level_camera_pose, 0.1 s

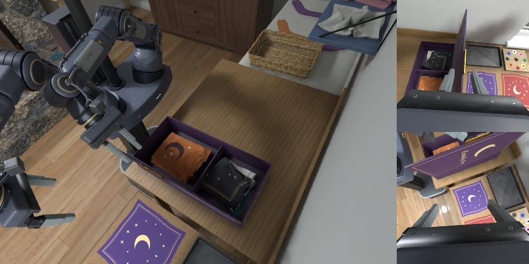R -393 515 187, 32 91 28, 66 0 -75, 110. L -239 531 318, 56 74 -37, -55 0 -84, 37. Base. Camera 936, -9 82 57, 99 10 0
R402629297532591528566500425110 L440633330556574463445500416037 B500500500

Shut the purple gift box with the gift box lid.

L441634329556574464445501416037
